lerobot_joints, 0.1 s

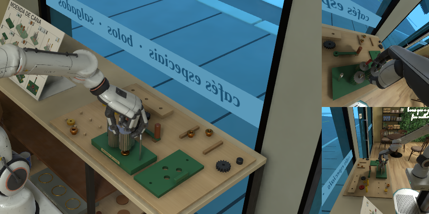R joints -9 -17 133 -55 54 61, 491 -24 137, 0 0 -100, 74 -68 0, 34, tips 22 38 176, 34 93 178, 8 94 178, -14 61 79, -31 59 72. Torso joints 506. Base. Camera -379 -1063 1176, 58 58 -57, 73 -68 5
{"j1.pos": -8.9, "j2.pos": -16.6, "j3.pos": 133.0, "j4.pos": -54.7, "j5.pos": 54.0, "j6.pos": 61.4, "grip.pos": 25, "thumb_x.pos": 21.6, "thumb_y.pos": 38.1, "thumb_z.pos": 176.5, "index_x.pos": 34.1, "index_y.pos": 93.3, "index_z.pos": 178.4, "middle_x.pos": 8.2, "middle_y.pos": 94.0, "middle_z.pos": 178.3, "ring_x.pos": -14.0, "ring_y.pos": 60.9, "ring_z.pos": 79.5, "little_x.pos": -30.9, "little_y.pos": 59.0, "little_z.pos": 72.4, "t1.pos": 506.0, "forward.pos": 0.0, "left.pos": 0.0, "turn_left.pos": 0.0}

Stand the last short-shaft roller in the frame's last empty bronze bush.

{"j1.pos": -9.4, "j2.pos": -16.6, "j3.pos": 133.3, "j4.pos": -55.5, "j5.pos": 53.9, "j6.pos": 62.7, "grip.pos": 14, "thumb_x.pos": 23.5, "thumb_y.pos": 65.7, "thumb_z.pos": 168.0, "index_x.pos": 31.6, "index_y.pos": 77.5, "index_z.pos": 174.0, "middle_x.pos": 8.5, "middle_y.pos": 80.2, "middle_z.pos": 172.5, "ring_x.pos": -14.4, "ring_y.pos": 60.7, "ring_z.pos": 79.7, "little_x.pos": -30.3, "little_y.pos": 59.0, "little_z.pos": 72.5, "t1.pos": 506.3, "forward.pos": 0.0, "left.pos": -0.1, "turn_left.pos": 0.0}
